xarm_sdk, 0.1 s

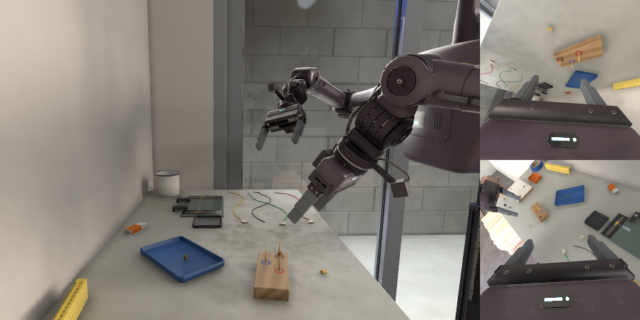R 462 -166 223, 36 66 -66, 73 -64 -24, 110. L 454 169 136, 43 -40 -81, 68 73 0, 84. Camera 614 761 330, -5 -98 -17, -100 5 1
right.set_servo_cartesian([462.3, -166.1, 223.2, -160.1, -45.5, 34.3])
right.set_gripper_position(850)
left.set_servo_cartesian([453.7, 168.9, 135.9, -179.9, 36.1, 137.2])
left.set_gripper_position(652)

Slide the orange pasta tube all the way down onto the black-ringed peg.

right.set_servo_cartesian([461.9, -165.9, 223.5, -160.2, -45.5, 34.4])
left.set_servo_cartesian([453.5, 168.9, 135.4, -180.2, 36.0, 137.1])
left.set_gripper_position(850)
